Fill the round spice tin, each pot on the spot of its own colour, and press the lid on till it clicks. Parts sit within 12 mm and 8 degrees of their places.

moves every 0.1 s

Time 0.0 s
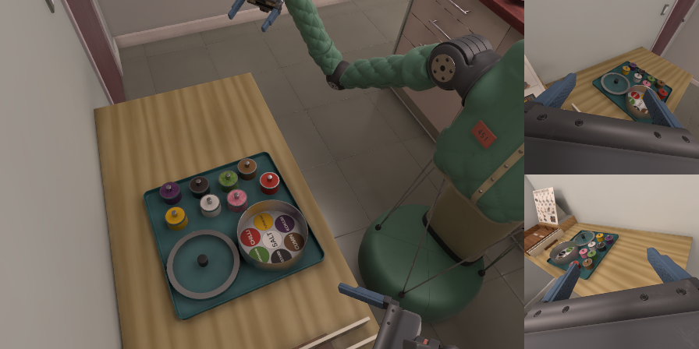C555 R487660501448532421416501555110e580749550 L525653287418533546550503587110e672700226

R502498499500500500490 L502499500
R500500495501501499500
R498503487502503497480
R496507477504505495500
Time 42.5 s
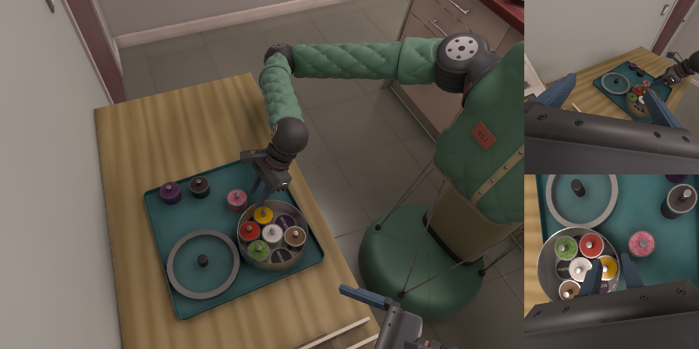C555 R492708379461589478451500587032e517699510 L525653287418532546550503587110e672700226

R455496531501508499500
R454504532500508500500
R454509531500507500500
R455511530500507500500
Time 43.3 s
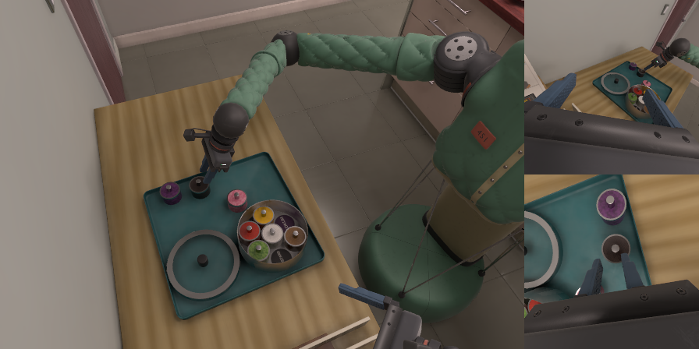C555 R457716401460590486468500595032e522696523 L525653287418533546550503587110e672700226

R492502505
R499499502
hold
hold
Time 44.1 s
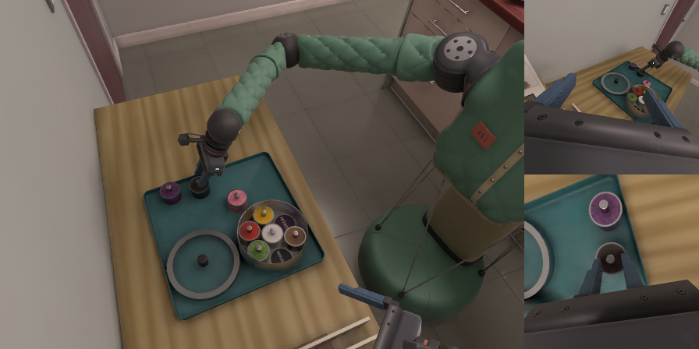C555 R453722401459590487469500595032e523698523 L525653287418533546550503587110e672700226

R496509499
R499505499
R500501500
hold
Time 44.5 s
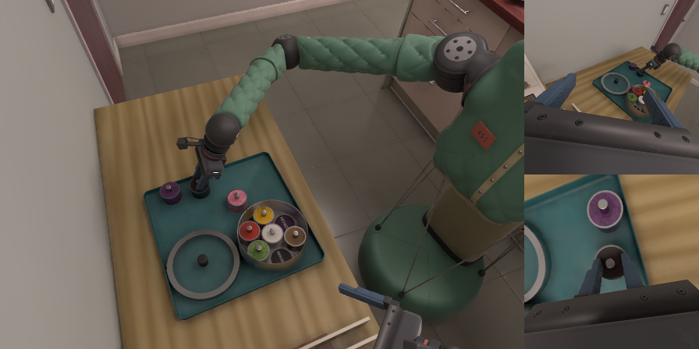C555 R452725401459590487469500595032e523699523 L525653287418533546550503587110e672700226

hold
R501498500500500500475
hold
hold
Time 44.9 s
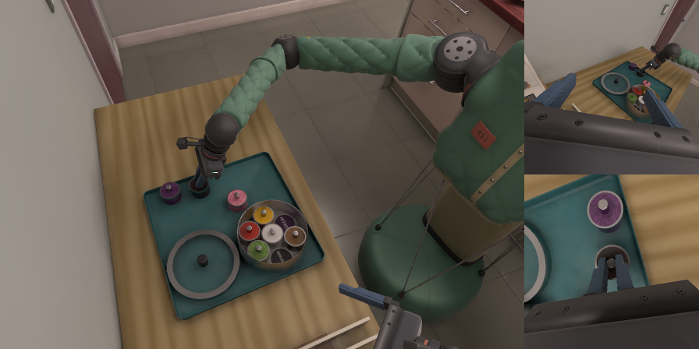C555 R452725401459590487469500595014e523699522 L525653287418533546550503587110e672700226

R501499500
R501497500
R503490499
R505480496
R514473489500498500500
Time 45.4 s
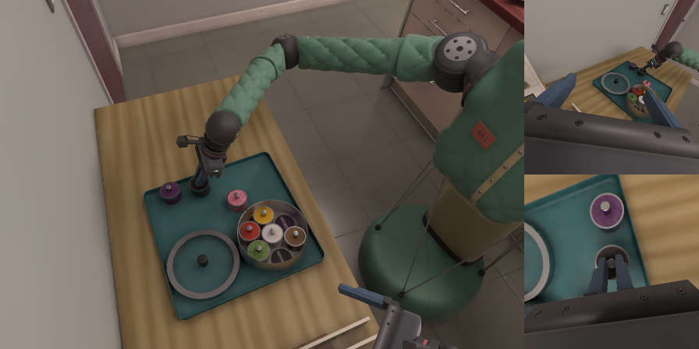C555 R452721400459590487469500595014e522698522 L525653287418533546550503587110e672700226

R523471480500495500500
R531473473500494500500
R537475467500493500500
R540479464500492500500
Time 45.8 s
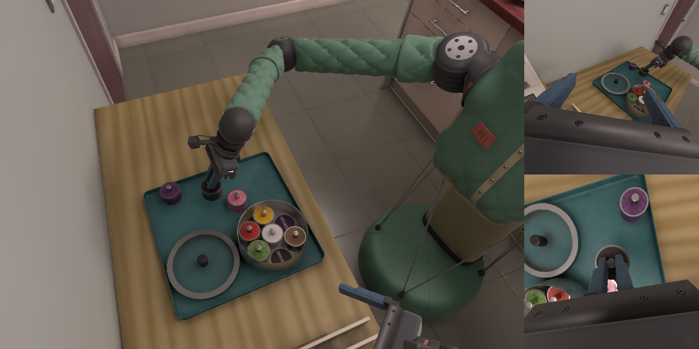C555 R465710389460590483461500592014e518697515 L525653287418533546550503587110e672700226

R541482464500491500500
R542485463500491500500
R542488463500492500500e489502468
R542491463500492500500e490503466
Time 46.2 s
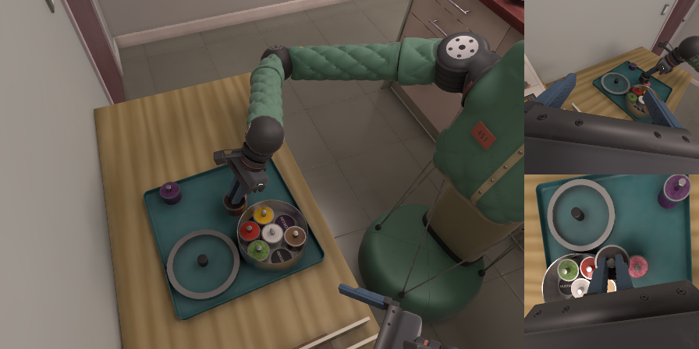C555 R483704372463590479449500586014e514697502 L525653287418533546550503587110e672700226

R542493463499492500500e491504465
R541496464499492500500
R542499464500491499500
R537502467500492499500
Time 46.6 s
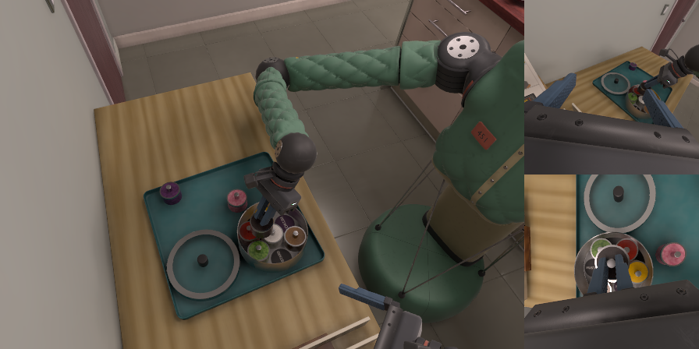C555 R501703356466590474439500579014e510698487 L525653287418533546550503587110e672700226

R532504473500494500500
R525506480500495500500
R517505487499496500500
R508503494
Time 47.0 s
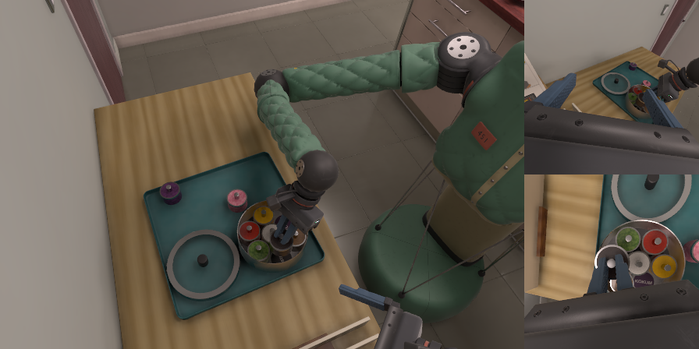C555 R511705347468591472433500574014e509701478 L525653287418532546550503587110e672700226

hold
hold
hold
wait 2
R500498502
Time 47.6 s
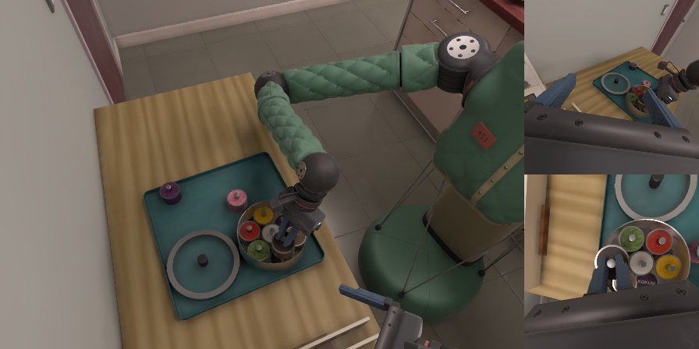C555 R512706345468590471432500574014e509701477 L525653287418533546550503587110e672700226

hold
hold
hold
R500507501
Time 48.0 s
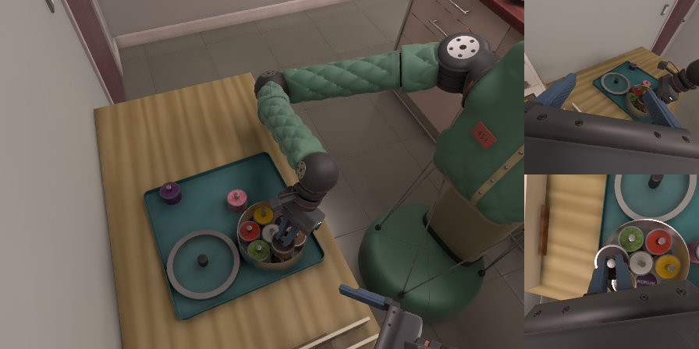C555 R512706346468590471432500574014e509701478 L525653287418533546550503587110e672700226

R500517501
R501526502
R501530502
R501527501
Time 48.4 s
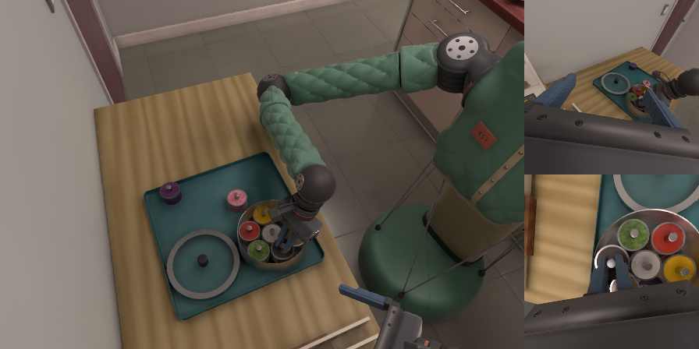C555 R512719346468590471433500574014e511706480 L525653287418533546550503587110e672700226

R500519501
R501511501
R501505501500500500510
R501501501500500500508
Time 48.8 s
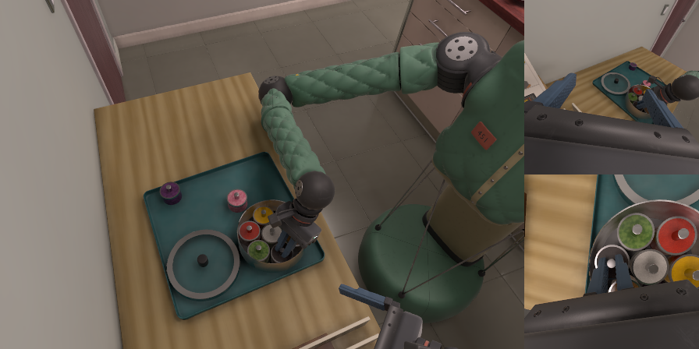C555 R512724346468590471433500574014e513710481 L525653287418533546550503587110e672700226

hold
hold
hold
hold
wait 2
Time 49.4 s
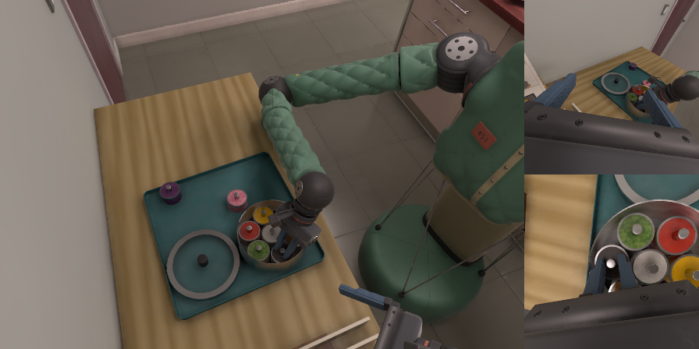C555 R512724346468590471433500574022e513710481 L525653287418533546550503587110e672700226

R500490501
R500480502
R498469503
R494464506500501500510
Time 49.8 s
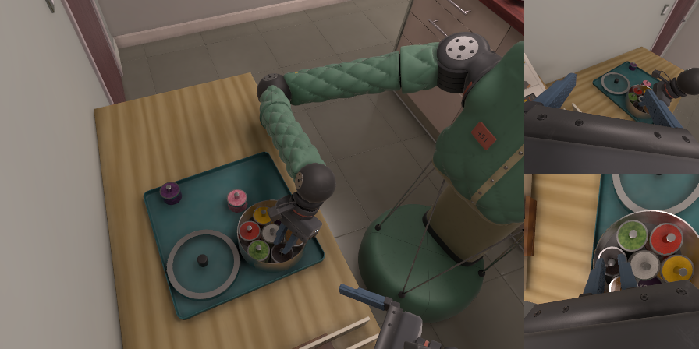C555 R511714346468590471433500574022e511706480 L525653287418533546550503587110e672700226

R481466514500504500500
R468475524500506500500
R460484529500506501500
R457492531500507501500
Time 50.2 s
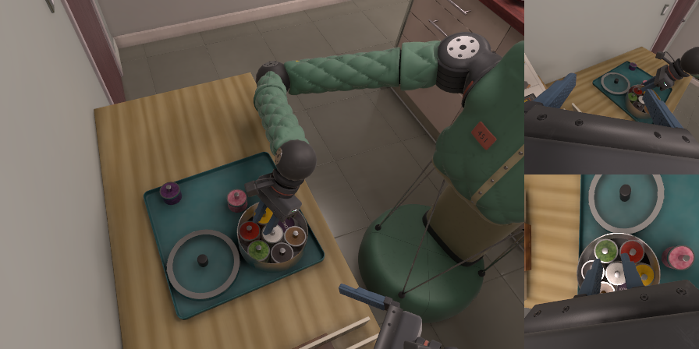C555 R496705356466590474439500579032e510700487 L525653287418533546550503587110e672700226

R457499530499507500500
R458502530499507501500
R457504531500507501500
R458504530500507501500
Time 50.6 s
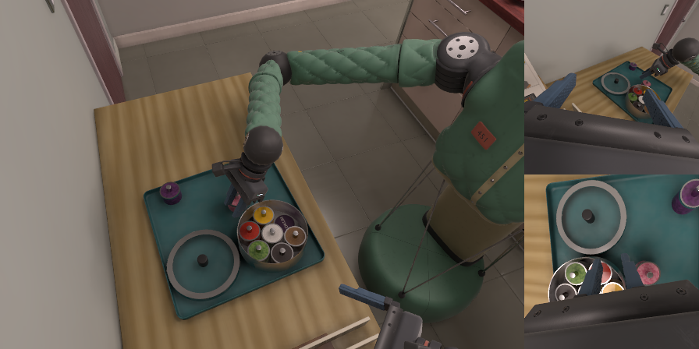C555 R478707369463590477448500585032e513698499 L525653287418533546550503587110e672700226

R458505530500507501500
R457507530500508501500e505498517
R458509529500507500500
R458509529500507500500
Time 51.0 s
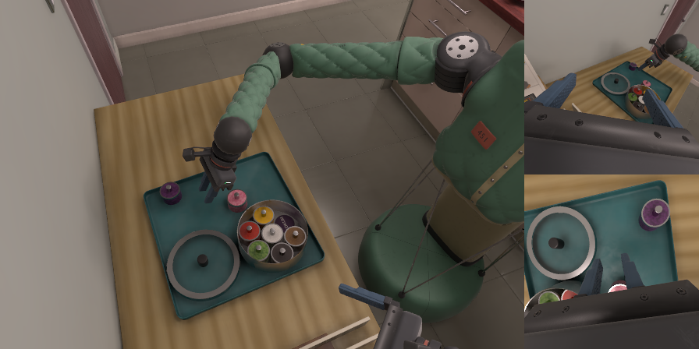C555 R459710382460590481457500590032e515697507 L525653287418533546550503587110e672700226

R458509529499507501500
R458509528500507501500
R462508525500506501500
R468507521500505501500
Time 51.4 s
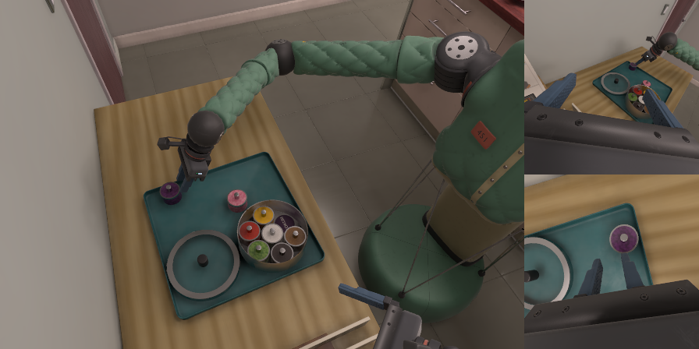C555 R443714392458590485465500594032e517697512 L525653287418533546550503587110e672700226

R475505516500504501500
R483503511500503501500
R492500505500502501500
hold
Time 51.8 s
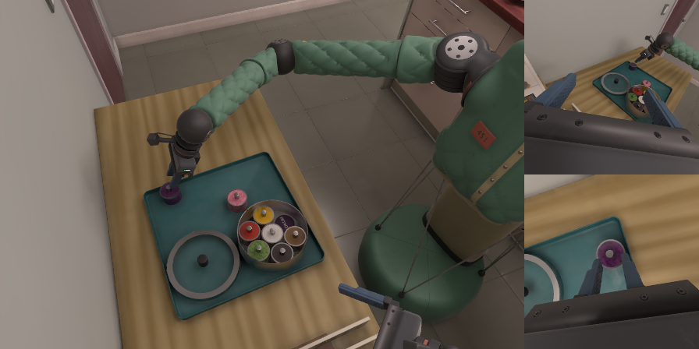C555 R434717397457589487470500595032e518697513 L525653287418533546550503587110e672700226

hold
hold
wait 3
R502498499
hold
